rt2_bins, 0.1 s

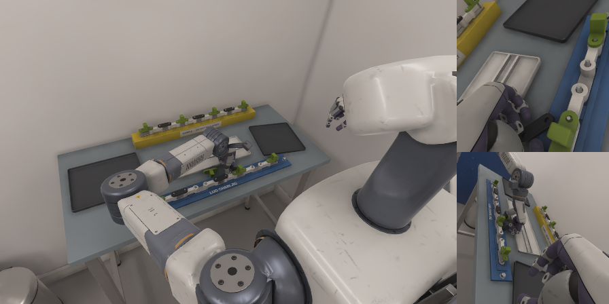R 418 -410 202, 13 22 -97, 48 84 26, 15, tips 15 26 124, 15 67 125, 6 44 74, -10 40 66, -21 39 59. L 544 -75 1, -22 -7 -97, -73 67 12, 15, tips 17 -26 106, 17 -68 108, 6 -44 74, -10 -40 66, -21 -39 60. Base. Camera -21 321 712, 62 -41 -67, -49 -87 8

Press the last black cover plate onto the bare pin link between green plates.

0 128 128 128 128 128 128 217 128 128 128 128 128 128 128 128 128 128 128 128 128 128 128 128 128 128 128 128 128 225 128 124 128 128 132 128 128 128 128 128 128 128 128 128 128 128 128 128
